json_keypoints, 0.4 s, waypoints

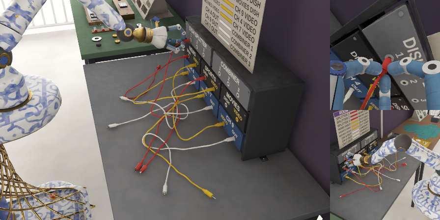R 759 106 1037, 96 -1 -28, 13 -86 50, 11, tips 0 -14 133, 11 6 133, -13 7 133. Base. Camera 318 -1071 1628, 23 76 -60, 96 -29 -1
{"arm": {"points": [643.5, 107.1, 1070.0, 756.7, 119.5, 1029.1, 760.9, 92.6, 1044.7], "thumb": [0.0, -13.6, 132.7], "index": [11.4, 6.4, 132.6], "middle": [-12.6, 7.0, 132.6]}, "base": [0.0, 0.0, 0.000]}

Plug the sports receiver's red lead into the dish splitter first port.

{"arm": {"points": [643.5, 107.2, 1070.0, 757.2, 116.6, 1030.8, 760.5, 95.6, 1043.0], "thumb": [0.0, -12.9, 132.6], "index": [4.3, 3.2, 132.7], "middle": [-10.6, 6.6, 132.7]}, "base": [0.1, 0.0, 0.000]}
